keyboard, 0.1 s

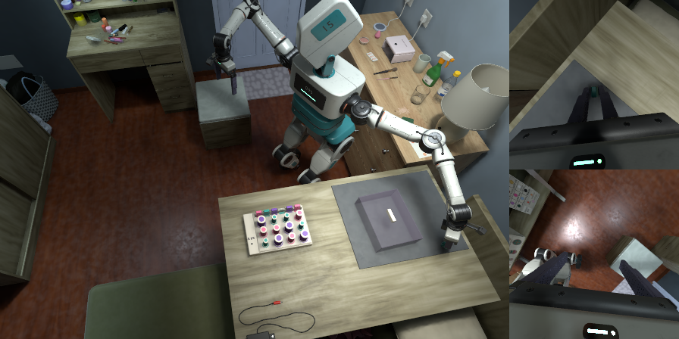R -156 1124 1169, 0 100 0, -62 0 78, 128. L 851 1323 390, 29 94 -18, -52 0 -86, 24. Base. Camera 1375, -1 86 50, 100 1 0

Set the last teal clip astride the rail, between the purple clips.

L> x24
